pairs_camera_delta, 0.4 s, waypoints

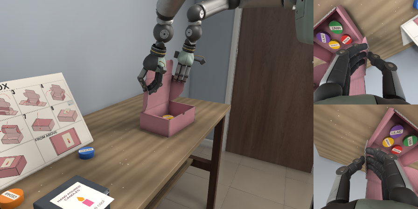R 114 -130 1140, -23 85 48, -8 48 -88, 0, tips 0 -8 145, 23 8 146, 0 8 146, -23 8 146. L -37 -67 939, -27 86 43, -92 -9 -39, 0, tips 0 10 144, 23 -5 146, 0 -6 147, -23 -7 146. Base. Camera 423, 2 -95 -30

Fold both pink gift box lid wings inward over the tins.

R: position x=+2 y=+11 z=-21 rotation rx=-10.1 ry=+18.6 rz=+13.7 thumb thumb_x=+0 thumb_y=+16 thumb_z=-8 index index_x=+0 index_y=-6 index_z=-2 middle middle_x=+0 middle_y=-8 middle_z=-4 ring ring_x=+0 ring_y=-9 ring_z=-3 | L: position x=+22 y=+2 z=+5 rotation rx=+10.2 ry=-18.6 rz=-14.0 thumb thumb_x=+0 thumb_y=-16 thumb_z=-8 index index_x=+0 index_y=+6 index_z=-2 middle middle_x=+0 middle_y=+9 middle_z=-4 ring ring_x=+0 ring_y=+8 ring_z=-3 | base forward=+0 left=+0 turn_left=+0.0
